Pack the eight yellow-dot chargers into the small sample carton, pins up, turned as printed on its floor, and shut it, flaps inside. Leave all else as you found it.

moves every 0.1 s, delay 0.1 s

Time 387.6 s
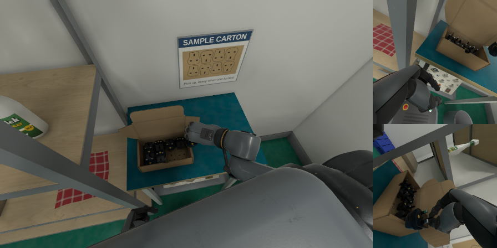C558 R498638322477579556407465512000t517537623i524553625m506544568r487541560e606598246 L472670257580555523553453429004t517468623i525439625m506456575r487460567e449588150 E479557

R450508482496507500500
R468505488497505499500
R487502495
hold
hold
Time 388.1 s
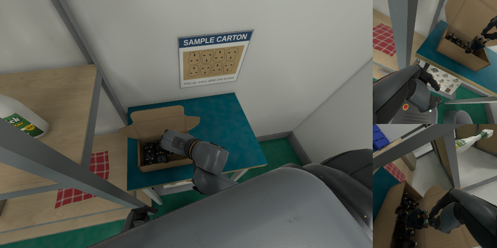C558 R483640316482582555408466520000t517537623i524553625m506544568r487541560e591611242 L472670257580555523553453429004t517468623i525439625m506456575r487460567e449588150 E479557

hold
hold
hold
R500513500
R500527500
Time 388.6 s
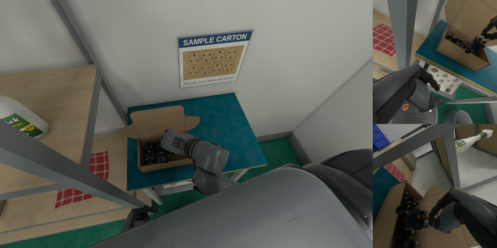C558 R483642317481582554408466520000t517537623i524553625m506544568r487541560e591611241 L472670257580555523553453429004t517468623i525439625m506456575r487460567e449588150 E479557

R500532500
R500530500
R500525500
R500519500
R500513501
